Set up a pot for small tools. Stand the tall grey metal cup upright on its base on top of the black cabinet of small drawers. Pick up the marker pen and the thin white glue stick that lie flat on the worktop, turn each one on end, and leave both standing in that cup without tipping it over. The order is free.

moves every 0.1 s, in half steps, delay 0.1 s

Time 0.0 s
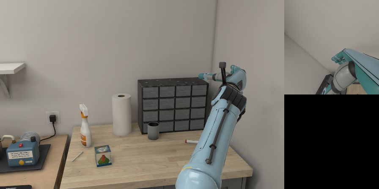C517 R573551482469501595594488531114t518487647i525624648m505625649r485625645l467623622e516602330

hold
R500504504t500503501i500496501m500496500r500496500l500497501
R496510512498500500500t500507501i500493501m500493500r500493500l500495503e550492476
R492516518t500507501m500495500r500495500l500493503e580488469
R488514520498498500500i500496500m500495500r500495500e594486467
R486514522498498500500t500502500m500499500r500495500l501500500e588490477
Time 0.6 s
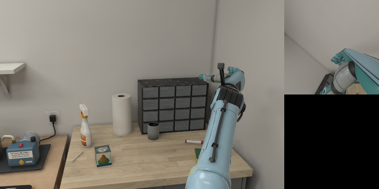C517 R572554485469502595594489531104t518495648i525616650m505617649r485617645l467615626e526600326

R486514524496498502500t500509501i500496500m500497500r500496500l500500501e586492487
R478528542488496502500t500502500i500499500r500499500e608486503
R466542564478492504500t500507501i500497500m500497500
R459554580468490504500t501518501i500491501m500494500
R455556586462488504500t500499500i500501500m500499500
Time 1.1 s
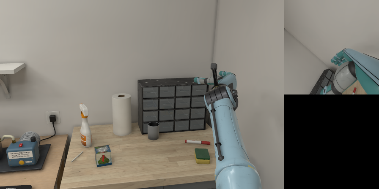C517 R566561495465512593593494536088t518506650i525610650m505613649r485615645l467613627e549595328

R455556584458490502500t500492498i500504499
R453556584456490502500i500505499
R453556584456492500500t500495499
R453558586456494500500
R453558586456496498500
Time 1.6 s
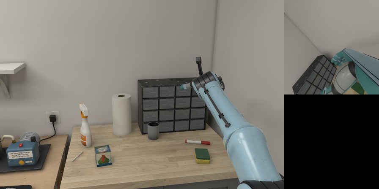C517 R556575513459541582591508541098t518498648i525614649m505614649r485615645l467613627e561581347

R453558586454500496500
R453558586456502492500
R451558586456504488500
R451560586458506486500
R451560586460508482500
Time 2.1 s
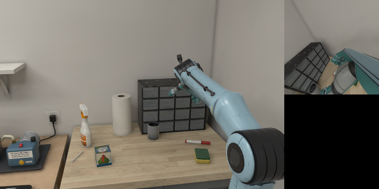C517 R546589530465568564592515535098t518498648i525614649m505614649r485615645l467613627e563570376

R451562586464508480500
R449562586466510476500
R447566586470512474500
R447568588474512470500
R447574588480510474500
